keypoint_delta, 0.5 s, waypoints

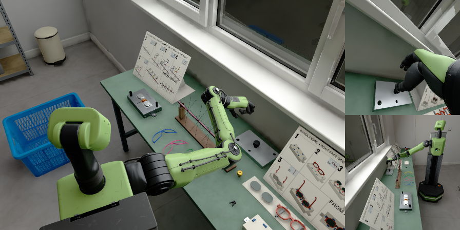R 303 953 994, 35 93 5, 93 -36 13, 50, tips 15 15 124, 24 79 126, 6 79 125, -10 40 66. Base. Camera 1151, -2 69 72, 100 3 0

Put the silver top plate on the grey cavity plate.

R500499498495502501503499503t500500500i500500500m500500500r500500501 B404503463
